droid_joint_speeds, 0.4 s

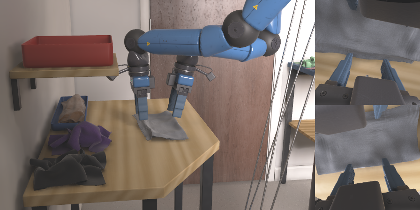R joints -23 -10 110 -4 -88 20, 401 -99 49, 22 1 -98, 5 -100 0, 62. L joints -35 31 56 2 -90 -143, 508 -93 48, -5 0 -100, -4 100 0, 63. Torso joints 766. Base. Camera 614 1100 402, -13 -96 -27, -99 13 0

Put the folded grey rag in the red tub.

[-0.01, 0.01, 0.00, -0.01, -0.01, 0.02, 0.31, 0.00, 0.01, -0.02, 0.00, 0.01, -0.01, 0.33, 0.000, 0.000, 0.000, 0.000]
